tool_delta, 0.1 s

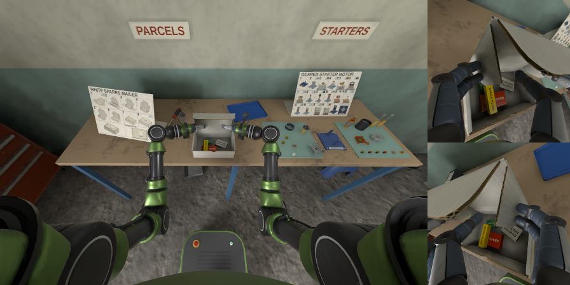R 82 571 542, -46 55 70, 87 42 25, 56, tips 0 -37 145, 12 37 147, -12 35 147. L -81 570 544, 48 54 69, 87 -42 -27, 56, tips 0 37 145, 12 -37 147, -12 -35 146. Base. Head 0 53. Camera 1589, 0 80 61, 100 0 0

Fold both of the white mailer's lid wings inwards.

R493495499517499497498t500500500i500498500m500497499 L493506500484498502498t500501500i500501500m500503500 B500500500
